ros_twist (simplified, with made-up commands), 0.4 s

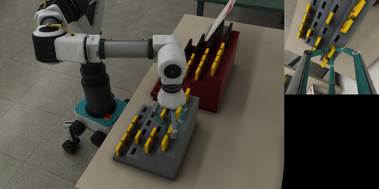R 684 -362 963, 0 0 -100, 99 15 0, 16, tips 0 -11 201, 14 9 199, -13 9 200. Base. Camera 985 -941 1772, -41 59 -70, 85 53 -5

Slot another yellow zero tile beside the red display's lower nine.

twist: {linear: {x: -0.002, y: 0.002, z: 0.038}, angular: {x: 0.00, y: 0.00, z: 0.00}}
gripper: {position: 0.001}
thumb: {thumb_x: 0.000, thumb_y: 0.003, thumb_z: -0.002}
index: {index_x: -0.001, index_y: -0.008, index_z: -0.001}
middle: {middle_x: 0.002, middle_y: -0.006, middle_z: -0.002}
cmd_vel: {linear: {x: 0.000, y: 0.000}, angular: {z: 0.000}}
